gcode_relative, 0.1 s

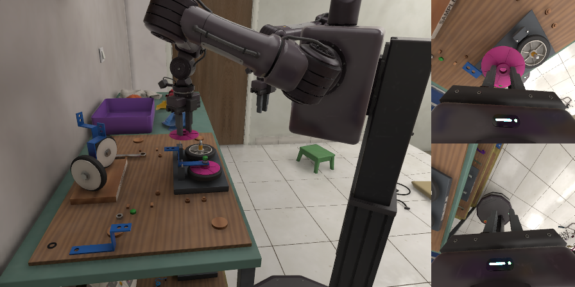R 335 -261 184, 0 0 -100, -29 -96 0, 26. L 479 89 176, 0 1 -100, -18 -98 -1, 31. Base. Camera -51 848 531, 43 -81 -40, -88 -48 2

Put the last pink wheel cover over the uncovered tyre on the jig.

T2 G91 G1 X-2.2 Y-9.0 Z-9.9 A0.0 B0.0 C0.0 S0.0
